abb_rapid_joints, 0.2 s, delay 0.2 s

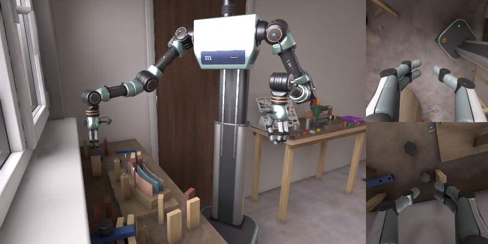R joints 31 27 51 23 -85 -59, 536 -489 939, 0 -1 -100, 74 67 -1, 29, tips 0 -24 146, 12 23 147, -12 22 147. L joints -19 27 131 27 -108 60, 305 297 1018, 0 0 -100, -75 -66 1, 23, tips 0 21 145, 12 -19 146, -12 -19 146. Torso joints 911. Base. Camera 1268 373 1320, -86 -45 -25, -46 89 -1
T_ROB_R: MoveAbsJ [30.5,27.1,50.8,22.7,-84.7,-59.1], vmax, fine, tool0;
T_ROB_R: g_MoveTo 29.0;
T_ROB_R: Set_thumb [0.0,-23.7,145.5];
T_ROB_R: Set_index [11.5,22.5,146.8];
T_ROB_R: Set_middle [-11.5,22.4,146.7];
T_ROB_L: MoveAbsJ [-18.6,26.8,130.7,27.1,-108.0,59.6], vmax, fine, tool0;
T_ROB_L: g_MoveTo 23.3;
T_ROB_L: Set_thumb [0.0,21.0,145.2];
T_ROB_L: Set_index [11.5,-19.5,146.4];
T_ROB_L: Set_middle [-11.5,-19.5,146.4];
Set_torso [911.4];
Set_base [0.0,0.0,0.0];

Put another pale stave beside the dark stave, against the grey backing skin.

T_ROB_R: MoveAbsJ [30.2,27.0,51.6,22.6,-85.0,-58.7], vmax, fine, tool0;
T_ROB_R: Set_thumb [0.0,-23.8,145.5];
T_ROB_R: Set_index [11.5,22.6,146.7];
T_ROB_R: Set_middle [-11.5,22.5,146.7];
T_ROB_L: MoveAbsJ [-18.7,27.6,130.5,27.8,-107.5,60.0], vmax, fine, tool0;
T_ROB_L: g_MoveTo 24.2;
T_ROB_L: Set_thumb [0.0,21.8,145.2];
T_ROB_L: Set_index [11.5,-19.4,146.3];
T_ROB_L: Set_middle [-11.5,-19.4,146.3];
Set_base [-4.8,-32.0,5.3];
